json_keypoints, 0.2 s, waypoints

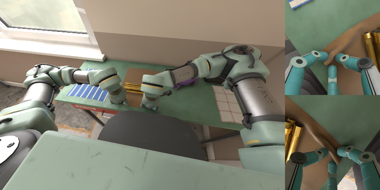R 355 11 756, 17 -2 -99, -98 7 -17, 22, tips 0 -17 147, 17 9 146, -17 10 146. L 355 184 756, 17 2 -99, 98 11 17, 20, tips 0 15 147, 17 -9 146, -17 -10 146. Base. Head 10 56. Camera 94 13 1249, 55 10 -83, 17 -99 0
{"right": {"points": [335.0, 12.6, 874.7, 375.9, 9.1, 760.0, 334.5, 12.2, 752.9], "thumb": [0.0, -17.5, 146.5], "index": [17.2, 9.3, 146.3], "middle": [-17.4, 10.0, 146.2]}, "left": {"points": [335.1, 181.7, 874.5, 374.8, 186.0, 759.6, 336.0, 181.7, 752.9], "thumb": [0.0, 15.2, 146.7], "index": [17.0, -8.6, 146.3], "middle": [-16.6, -9.5, 146.1]}, "base": [0.0, 0.0, 0.000], "head": [0.173, 0.976]}

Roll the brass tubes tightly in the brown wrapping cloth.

{"right": {"points": [332.2, 16.8, 873.0, 369.4, 13.6, 757.7, 335.4, 16.1, 751.8], "thumb": [0.0, -12.5, 146.5], "index": [13.2, 7.3, 146.3], "middle": [-13.9, 7.9, 146.1]}, "left": {"points": [332.9, 177.3, 872.2, 369.1, 181.3, 756.7, 337.2, 177.8, 751.1], "thumb": [0.0, 10.2, 146.7], "index": [13.1, -7.6, 146.7], "middle": [-13.1, -7.5, 146.6]}}
